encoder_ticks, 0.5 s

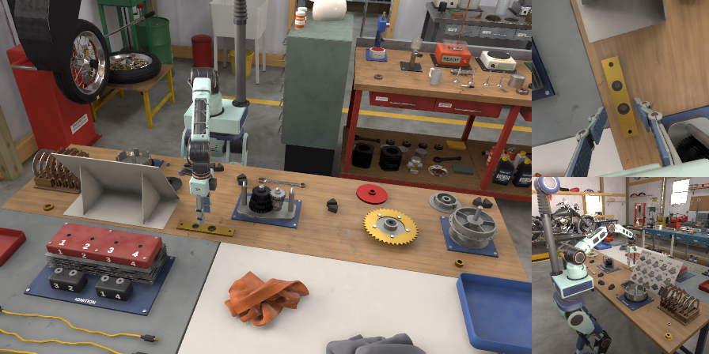R joints -15 60 -2 55 1 66 104, 668 157 82, -1 -1 -100, -100 1 1, 60. Torso joints 376. Base. Camera 1823 559 1111, -81 -12 -58, -17 99 3
1879,2734,2028,2670,2061,2799,3235,60,376,0,0,2048

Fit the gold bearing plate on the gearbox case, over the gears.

1881,2737,2029,2681,2063,2780,3232,60,376,0,0,2048
